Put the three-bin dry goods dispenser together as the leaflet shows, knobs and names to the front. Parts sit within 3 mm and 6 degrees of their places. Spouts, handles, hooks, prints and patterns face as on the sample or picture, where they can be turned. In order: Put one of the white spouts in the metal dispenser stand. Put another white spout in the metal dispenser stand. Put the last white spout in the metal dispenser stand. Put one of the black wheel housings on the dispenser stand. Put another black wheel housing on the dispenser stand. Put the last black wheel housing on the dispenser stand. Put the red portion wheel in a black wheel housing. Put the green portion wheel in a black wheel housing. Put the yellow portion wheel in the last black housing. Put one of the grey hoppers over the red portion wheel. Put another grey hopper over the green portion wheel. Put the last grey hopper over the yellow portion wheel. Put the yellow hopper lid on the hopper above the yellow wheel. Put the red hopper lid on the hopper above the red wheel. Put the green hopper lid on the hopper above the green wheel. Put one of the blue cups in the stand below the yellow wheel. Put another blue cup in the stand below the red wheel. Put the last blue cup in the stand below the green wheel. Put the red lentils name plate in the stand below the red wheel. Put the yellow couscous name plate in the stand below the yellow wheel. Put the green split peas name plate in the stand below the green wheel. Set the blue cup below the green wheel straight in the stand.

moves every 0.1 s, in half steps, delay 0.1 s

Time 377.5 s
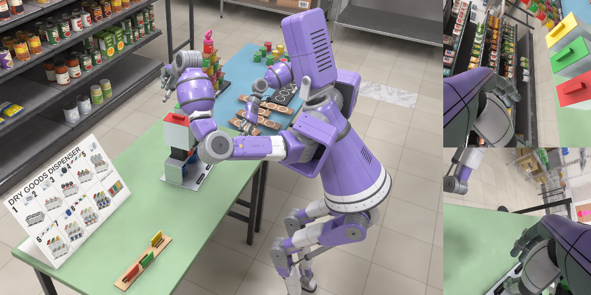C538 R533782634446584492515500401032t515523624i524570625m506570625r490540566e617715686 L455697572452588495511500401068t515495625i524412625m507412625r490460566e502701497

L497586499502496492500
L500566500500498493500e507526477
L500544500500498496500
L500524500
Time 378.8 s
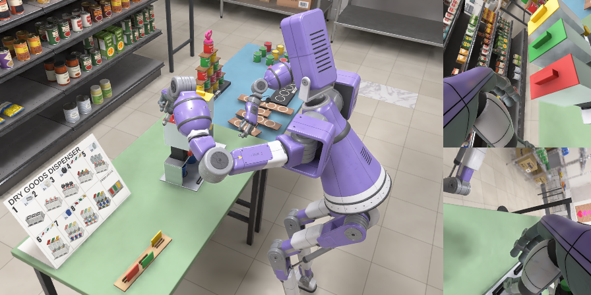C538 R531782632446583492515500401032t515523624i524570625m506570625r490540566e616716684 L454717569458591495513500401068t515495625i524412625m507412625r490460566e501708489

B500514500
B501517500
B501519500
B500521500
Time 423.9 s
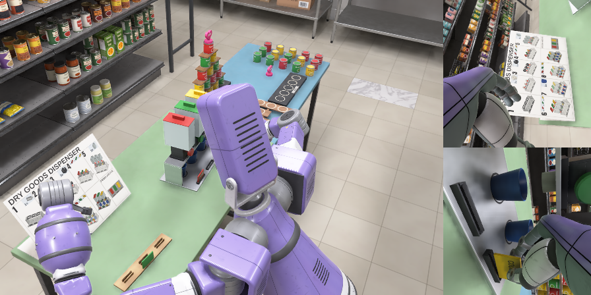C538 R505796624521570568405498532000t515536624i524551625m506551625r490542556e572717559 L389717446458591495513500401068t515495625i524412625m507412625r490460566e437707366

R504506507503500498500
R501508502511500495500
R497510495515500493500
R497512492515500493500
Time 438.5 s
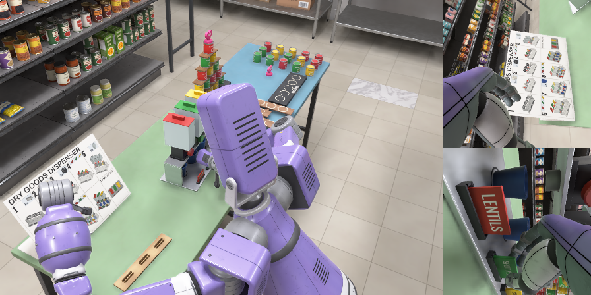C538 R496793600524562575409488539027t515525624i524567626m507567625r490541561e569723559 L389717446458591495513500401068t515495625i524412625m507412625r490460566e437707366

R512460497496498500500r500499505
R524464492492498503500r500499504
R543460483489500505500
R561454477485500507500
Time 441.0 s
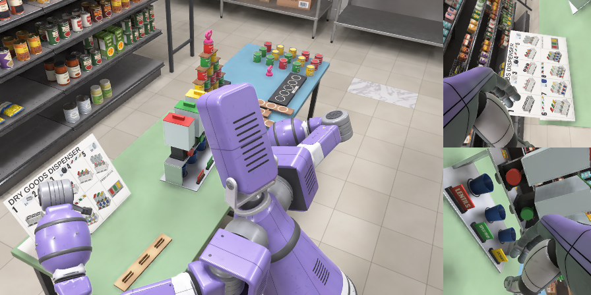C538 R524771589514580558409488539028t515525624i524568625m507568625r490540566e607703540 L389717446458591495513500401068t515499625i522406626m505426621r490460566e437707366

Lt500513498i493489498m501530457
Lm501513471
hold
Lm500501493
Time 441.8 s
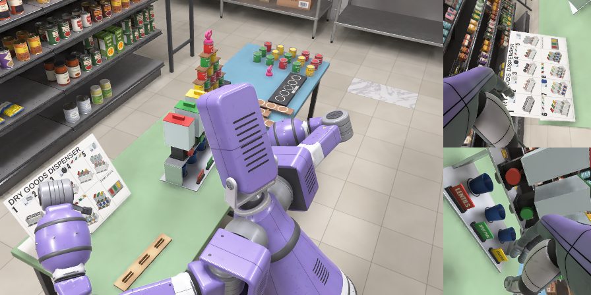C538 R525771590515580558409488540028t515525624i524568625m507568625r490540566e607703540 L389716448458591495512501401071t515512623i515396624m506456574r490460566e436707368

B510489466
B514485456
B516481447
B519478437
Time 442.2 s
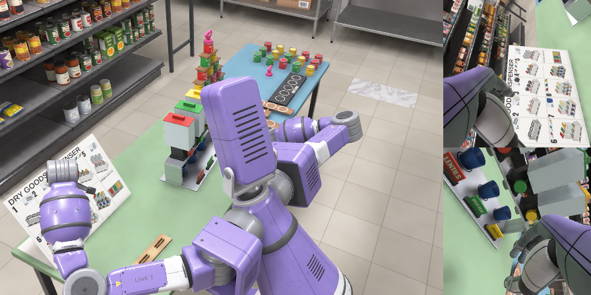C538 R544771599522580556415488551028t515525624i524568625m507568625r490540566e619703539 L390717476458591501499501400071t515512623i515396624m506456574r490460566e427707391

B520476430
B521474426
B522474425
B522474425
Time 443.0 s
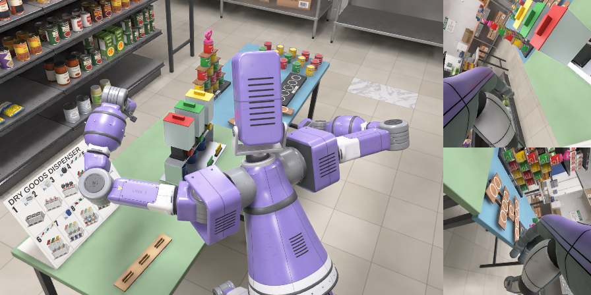C538 R614771614544580541445488582028t515525624i524568625m507568625r490540566e656703527 L423717568462591518457500410071t515512623i515396624m506456574r490460566e419707474

B514484454
B510488465
B507493477
R499498498 B503497490
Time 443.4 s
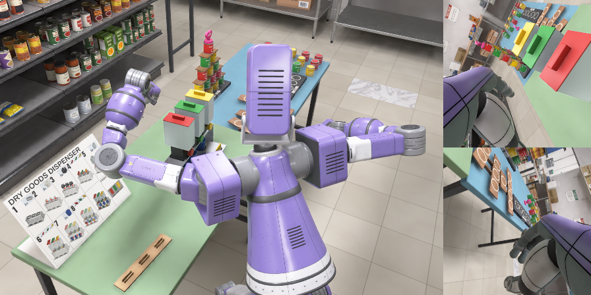C538 R633771612548580536454488588028t515525624i524568625m507568625r490540566e665703521 L438717588464591522447500415071t515512623i515396624m506456574r490460566e423707496

hold
hold
hold
hold
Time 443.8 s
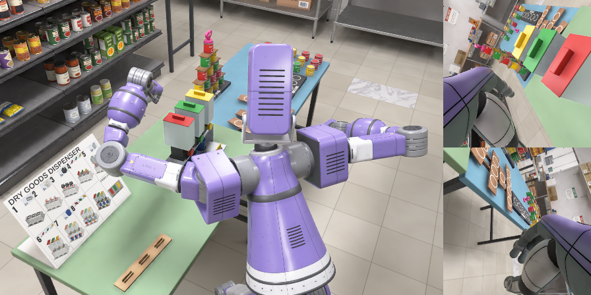C538 R633771612548580535455488588028t515525624i524568625m507568625r490540566e665703521 L438716588464591523447500415071t515512623i515396624m506456574r490460566e423707496

hold
hold
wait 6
L500488500501500502500t500490501i500505501
L500472500i500511501
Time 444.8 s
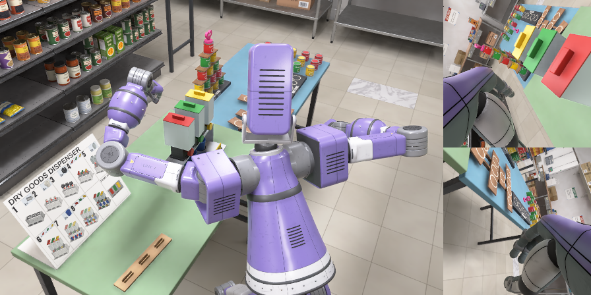C538 R633771612548580535455488588028t515525624i524568625m507568625r490540566e665703521 L438716588464591523447500415071t515512623i515396624m506456574r490460566e424707497

L502448499503498505500t500491501i500510501
L502426499504498507500t500494500i500501499
L503412498505498509500i500501499
L508410497506498510500t500493501i500503501
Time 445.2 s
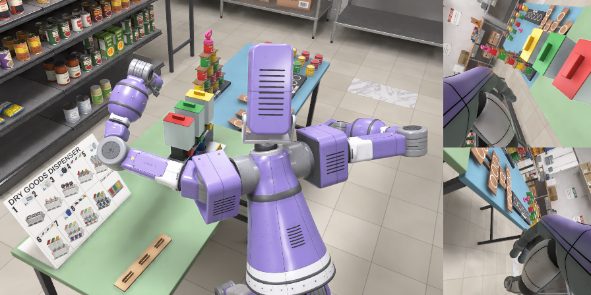C538 R633771612548580535455488588028t515525624i524568625m507568625r490540566e665703521 L438701588460588525448501415054t515499624i515405625m506456574r490460566e425701501

L523430491507496512500t500499500i500503500
L540464485508496514500
L560500475508496514500e498490489
L574530468507496515500i500499500
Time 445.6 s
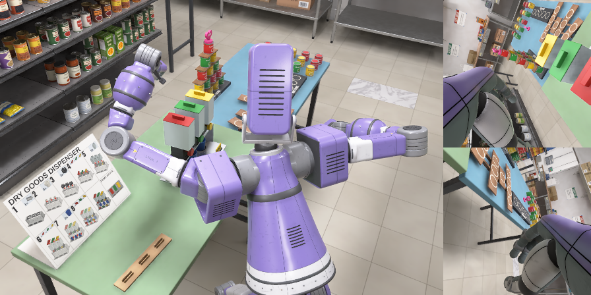C538 R633771612548580535455488588028t515525624i524568625m507568625r490540566e665704521 L446692585451582529450501413051t515498624i515408625m506456574r490460566e427696501

L586556463508496516500
L593572464508496514500
L593584464507496512500
L592590466506498513500
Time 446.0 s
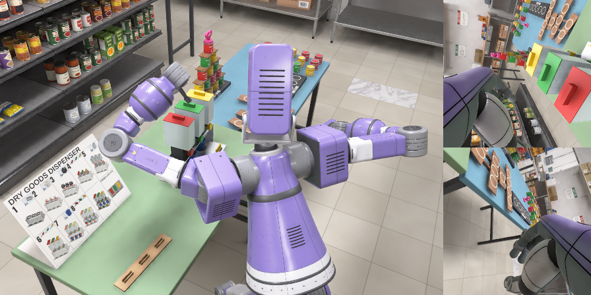C538 R633771612548580535455488588028t515525624i524568625m507568625r490540566e665704521 L465706577441574532453500412052t515498624i515408626m506456574r490460566e426699502

L587594474506498513500
L584596483507496512500
L580602493507496512500e547528584
L575604503506498513500
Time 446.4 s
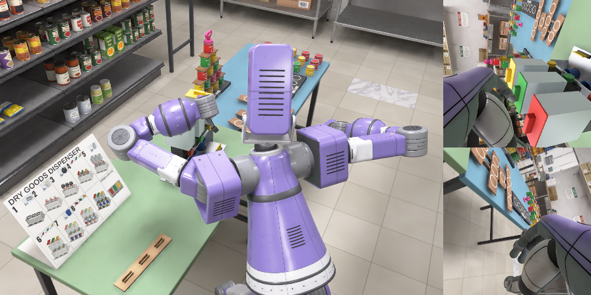C538 R633771612548580535455488588028t515525624i524568625m507568625r490540566e665704521 L484728573433565534455501411052t515498624i515408626m506456574r490460566e433705517

L569610516507498515500
L562612528507496515500
L551612541506496513500e570560560
L543612551506498513500e563556545
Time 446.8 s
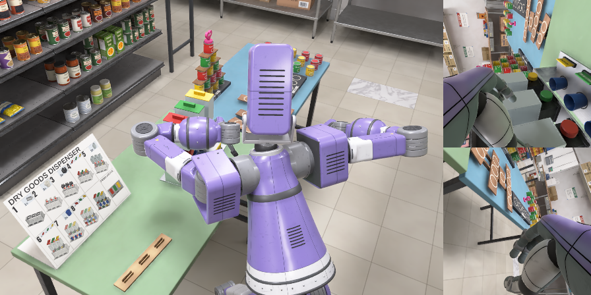C538 R633771612548580535455488588028t515525624i524568625m507568625r490540566e665703521 L497752579425556535457500410052t515498624i515408626m506456574r490460566e449717534

L534610559507498512500e559556534
L526610564507498512500e556556526
L509606565507498515500e548550517
L493602565507498515500e540548508
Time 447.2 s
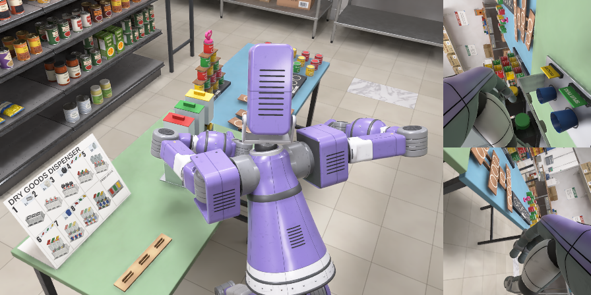C538 R633771612548580535455488588028t515525624i524568625m507568625r490540566e665704521 L502773591419547536459500409052t515498624i515408626m506456574r490460566e461730541

L470582558506498513500e520536497
L450560548504498510500e497520492
L435544540503498508500
L431530533503500508500
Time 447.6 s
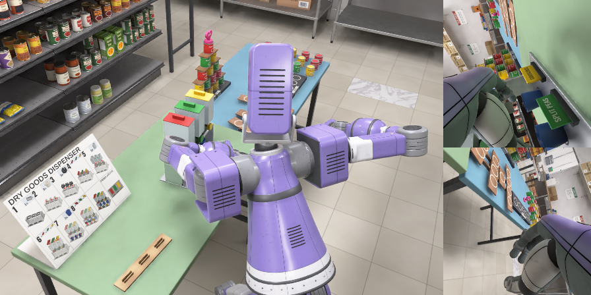C538 R633771612548580535455488588028t515525624i524568625m507568625r490540566e665704521 L495789602415537536461500408052t515498624i515408626m506456574r490460566e463736540

L445518522503500505500
L465512512
L485506507
L495502503
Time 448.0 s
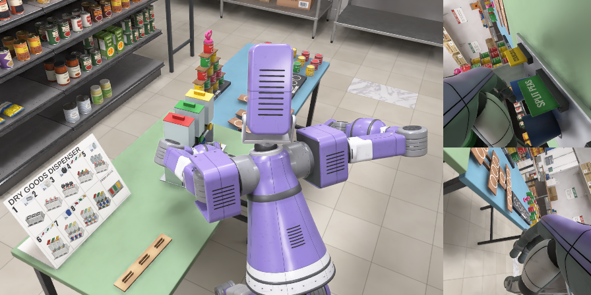C538 R633771612548580535455488588028t515525624i524568625m507568625r490540566e665703521 L485792607413534536462500408052t515498624i515408626m506456574r490460566e460736538

hold
hold
L491502501t500496501i500502500
L482504504t500493501i500504500
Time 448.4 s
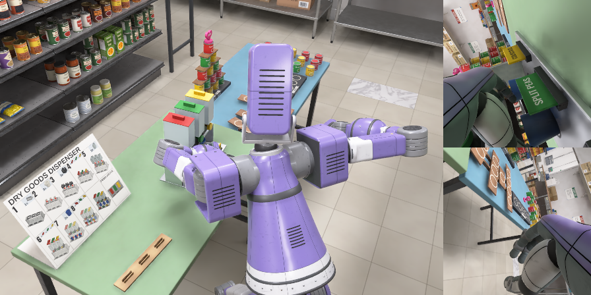C538 R633771612548580535455488588028t515525624i524568625m507568625r490540566e665703521 L483793607413534536461500408049t515497624i515409626m506456574r490460566e459736538

L472508508t500494500
L469510510i500504500
L474510511t500498500i500504500e493494497
L482508509t500496500i500504500
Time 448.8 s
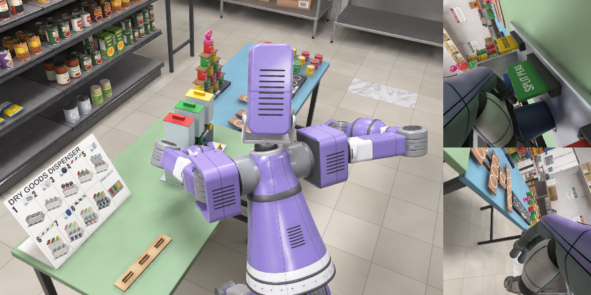C538 R633771612548580535455488588028t515525624i524568625m507568625r490540566e665703521 L478795609413534536462500408042t515492624i515413626m506456574r490460566e457736536

L490504504i500504500
L496502500i500504500
Lt500497500i500504500
Lt500497500i500504500
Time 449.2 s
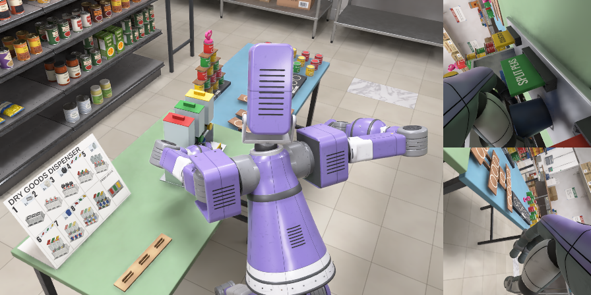C538 R633771612548580535455488588028t515525624i524568625m507568625r490540566e665703521 L476795609413534536462500408036t515488624i515418626m506456574r490460566e457735536

Lt500497500i500504500
Lt500497500i500505500
Lt500496500i500505500
Lt500497500i500503500
Lt500493499i500507499m500500497r500499498
Lt501492499i501508499r500500497
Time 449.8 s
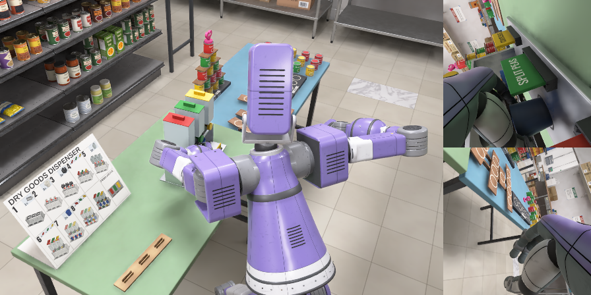C538 R633771612548580535455488588028t515525624i524568625m507568625r490540566e665703521 L476795609413534536462500408032t515485625i515422626m506456574r490460566e457735536

Lt501490499i501510499m500500497
Lm501500497r500500497
Lt500490499m501500497r500500497
L499500503m500500497
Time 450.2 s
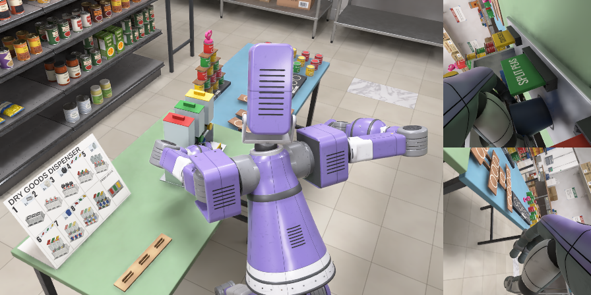C538 R633771612548580535455488588028t515525624i524568625m507568625r490540566e665703521 L476795609413534536462500408031t515485624i515422626m507456569r490460562e457735536

L497500507m500500497r500499497
L497500507
Lm500500497r500499497
hold
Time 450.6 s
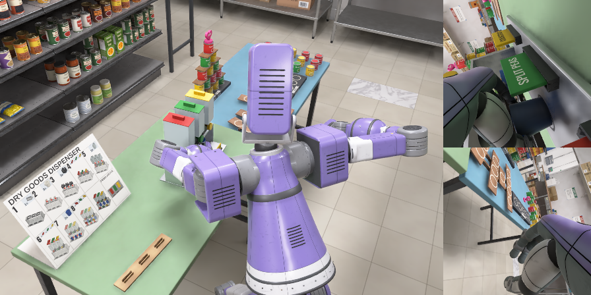C538 R633771612548580535455488588028t515525624i524568625m507568625r490540566e665703521 L476795610413534536462500408031t515485624i515422626m506456566r490459558e457735536

Lm500500497r500499498
hold
L497500499
L496500498
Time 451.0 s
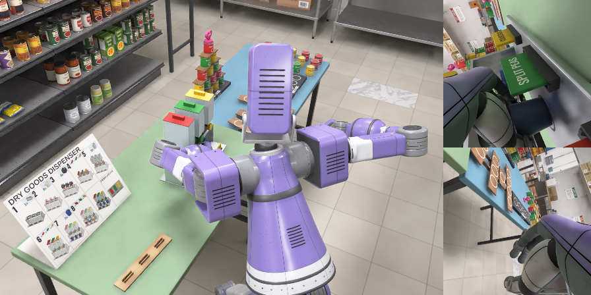C538 R633771612548580535455488588028t515525624i524568625m507568625r490540566e665703521 L476795610413534536462500408031t515485624i515422626m506456563r490458557e457735536

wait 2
L500500500
hold
Lt501492499i501508499m500499499r500499499
Lt500497500i500503500m500499500
Lt500501500i500499500m500501500r500501500
Lt500501500i500499500m500501501r500501501
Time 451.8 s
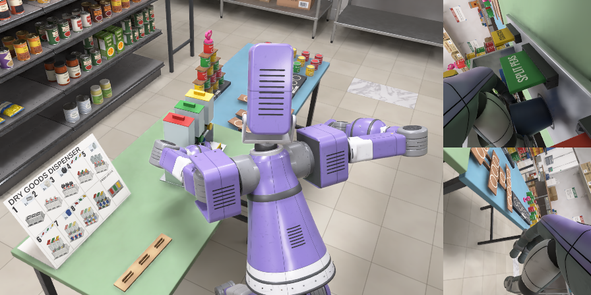C538 R633771612548580535455488588028t515525624i524568625m507568625r490540566e665703521 L475795610413534536462500408033t515486624i515421626m506456563r490458556e456735536

Lt500502500i500498500
Lt500502500i500498500
Lt500504500i500495500
Lt500507500i500493500m500500505r500501504
Lm500500506r500502506
Lm500499507r500502506
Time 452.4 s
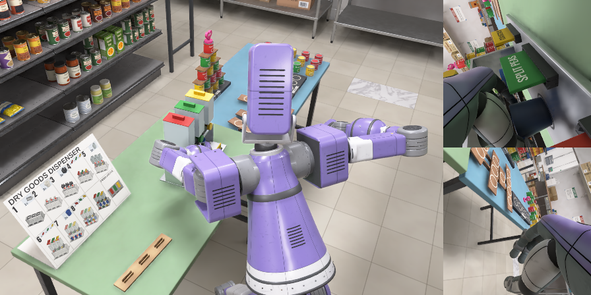C538 R633771612548580535455488588028t515525624i524568625m507568625r490540566e665703521 L475795610413534536462500408043t515493625i515414626m506457567r490459560e456735536

Lt500501500m500500506r500501505
Lr500500504
hold
Lm500500501
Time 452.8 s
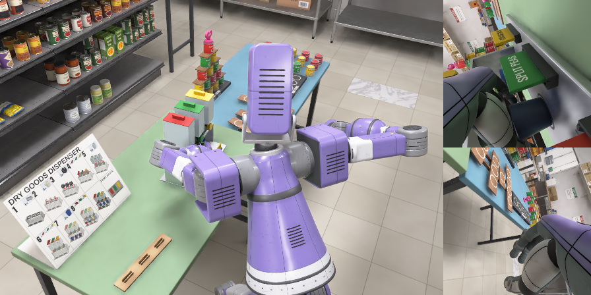C538 R633771612548580535455488588028t515525624i524568625m507568625r490540566e665703521 L475795610413534536462500408044t515494624i515413626m506457573r490460566e456735536

Lm500500501
L505498497
L515494493
L534486486498494497500
L551480480497490495500
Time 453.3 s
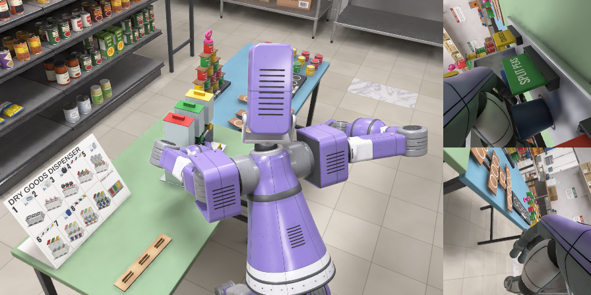C538 R633771612548580535455488588028t515525624i524568625m507568625r490540566e665703521 L479794608413535534463500407044t515494624i515413626m506457574r490460566e458735537

L567472475496484490500e540502522
L580464469494478487500e553504528
L578456470496474486500e556504526
L570448473496472486500e555500525
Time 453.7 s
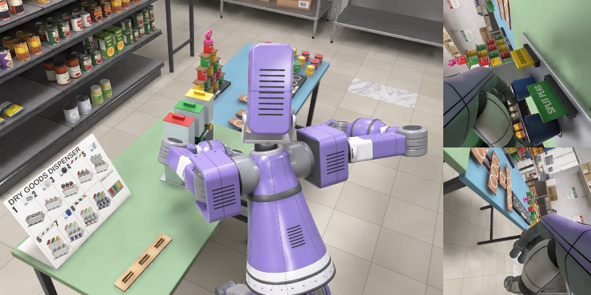C538 R633771612548580535455488588028t515525624i524568625m507568625r490540566e665703521 L493788603413543522475500403044t515494624i515413626m506457574r490460566e468736542

L548436482496474486500e540488520
L530424488498476485500e528476518
L518426496499478487500e519458519
L515428498500480488500e521420527
